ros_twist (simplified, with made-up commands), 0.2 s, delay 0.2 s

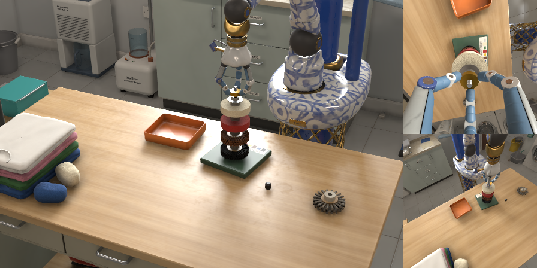R 478 -93 260, 0 0 -100, -68 73 0, 33, tips 0 -26 146, 22 12 145, -18 12 145. Base. Camera 2023 522 1105, -77 -37 -52, -42 91 -2

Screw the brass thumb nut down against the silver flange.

twist: {linear: {x: -0.004, y: -0.003, z: 0.000}, angular: {x: 0.00, y: 0.01, z: 0.34}}
gripper: {position: 0.013}
thumb: {thumb_x: 0.000, thumb_y: 0.084, thumb_z: -0.032}
index: {index_x: -0.056, index_y: -0.031, index_z: -0.046}
middle: {middle_x: 0.101, middle_y: -0.056, middle_z: -0.053}
cmd_vel: {linear: {x: 0.000, y: 0.000}, angular: {z: 0.00}}
